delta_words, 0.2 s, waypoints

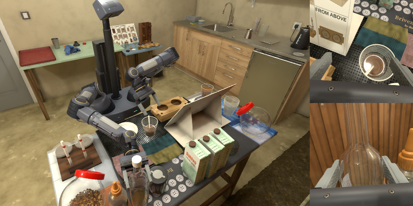R -55 622 366, 29 1 -96, -96 0 -29, 74. L -12 616 818, 51 74 -43, -64 0 -77, 108. Base. Camera 782, 0 58 82, 100 0 0

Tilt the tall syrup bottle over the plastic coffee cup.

R left 2 up 17 away 4 tipaway 0 close 10 L up 1 away 1 tipaway 0 B500500500
